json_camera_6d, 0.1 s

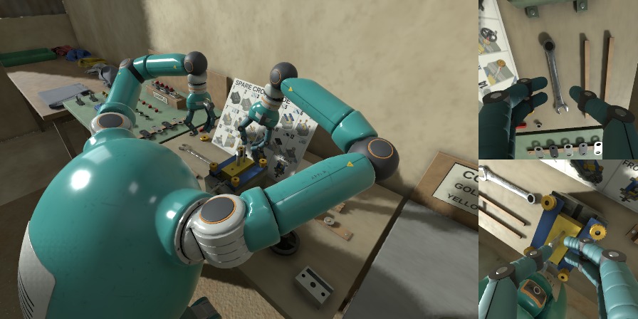R 35 -53 777, -34 69 63, 91 42 3, 15, tips 0 -16 145, 12 16 146, -12 16 147. L -140 -111 893, -2 80 60, -80 35 -49, 28, tips 0 23 145, 12 -22 146, -12 -21 147. Base. Camera 1453, 2 -79 -61
{"right": {"position": [0.035, -0.053, 0.777], "rotation": [0.246, -0.583, 0.774, 0.906, 0.422, 0.029], "gripper": 0.015, "thumb": [0.000, -0.016, 0.145], "index": [0.012, 0.016, 0.146], "middle": [-0.012, 0.016, 0.147]}, "left": {"position": [-0.140, -0.111, 0.893], "rotation": [0.596, 0.494, -0.633, -0.803, 0.345, -0.486], "gripper": 0.028, "thumb": [0.000, 0.023, 0.145], "index": [0.012, -0.022, 0.146], "middle": [-0.012, -0.021, 0.147]}, "base": [0.000, 0.000, 0.000]}

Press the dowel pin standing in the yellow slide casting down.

{"right": {"position": [0.035, -0.045, 0.782], "rotation": [0.248, -0.586, 0.772, 0.906, 0.422, 0.030], "gripper": 0.015, "thumb": [0.000, -0.017, 0.145], "index": [0.012, 0.016, 0.147], "middle": [-0.012, 0.016, 0.147]}, "left": {"position": [-0.140, -0.111, 0.893], "rotation": [0.596, 0.494, -0.633, -0.803, 0.345, -0.486], "gripper": 0.028, "thumb": [0.000, 0.023, 0.145], "index": [0.012, -0.022, 0.146], "middle": [-0.012, -0.022, 0.146]}, "base": [0.000, 0.000, 0.000]}
